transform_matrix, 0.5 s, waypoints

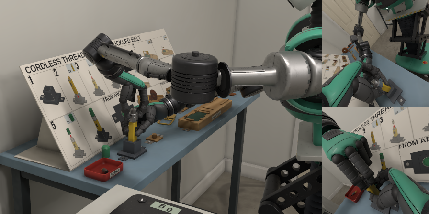R 523 133 67, 2 90 -44, 100 -3 -1, 14, tips 14 32 124, 24 62 125, 5 62 124, -10 43 56, -22 42 51. L 522 137 122, 0 0 -100, 51 86 0, 22, tips 16 -28 124, 25 -64 125, 7 -66 125, -11 -43 56, -22 -42 51. Camera 92 1262 530, 28 -91 -31, -95 -31 3
right matrix: 0.025 0.999 0.020 0.523 0.438 -0.029 0.899 0.133 0.899 -0.013 -0.438 0.067; gripper: 0.014; thumb: 0.014 0.032 0.124; index: 0.024 0.062 0.125; middle: 0.005 0.062 0.124; ring: -0.010 0.043 0.056; little: -0.022 0.042 0.051
left matrix: -0.858 0.513 0.000 0.522 0.513 0.858 -0.004 0.137 -0.002 -0.004 -1.000 0.122; gripper: 0.022; thumb: 0.016 -0.028 0.124; index: 0.025 -0.064 0.125; middle: 0.007 -0.066 0.125; ring: -0.011 -0.043 0.056; little: -0.022 -0.042 0.051

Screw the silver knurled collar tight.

right matrix: 0.021 1.000 0.019 0.522 0.439 -0.026 0.898 0.133 0.898 -0.011 -0.439 0.067; gripper: 0.001; thumb: 0.015 0.060 0.113; index: 0.021 0.045 0.119; middle: 0.005 0.049 0.119; ring: -0.011 0.043 0.056; little: -0.021 0.041 0.052
left matrix: -0.911 -0.413 0.003 0.521 -0.413 0.911 0.001 0.137 -0.003 -0.001 -1.000 0.122; gripper: 0.032; thumb: 0.015 -0.023 0.124; index: 0.024 -0.071 0.125; middle: 0.007 -0.071 0.125; ring: -0.011 -0.041 0.060; little: -0.022 -0.042 0.054
